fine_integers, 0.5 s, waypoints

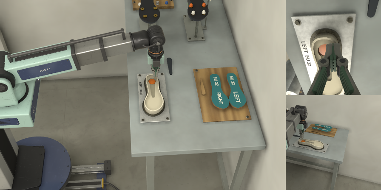R 694 86 863, 0 3 -100, 100 0 0, 0. Base. Camera 589 -1202 2212, 2 65 -76, 100 -6 -2
69446,8643,86251,-22096,-22059,-273,0,0,0,0

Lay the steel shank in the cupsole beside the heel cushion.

73949,13440,86400,-22317,-22086,0,42,-5,-4,0
